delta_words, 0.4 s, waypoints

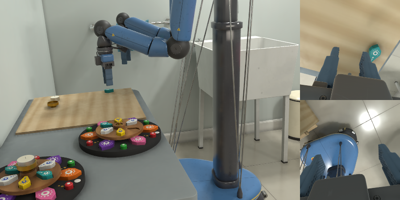R -152 328 1831, 0 100 0, 14 0 99, 94. L -201 336 1381, 0 100 -1, -33 1 94, 38. Base. Camera 1207, -2 30 95, 100 6 0

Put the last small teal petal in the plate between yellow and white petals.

R right 0 L left 12 down 22 away 55 cw 8 B500500500
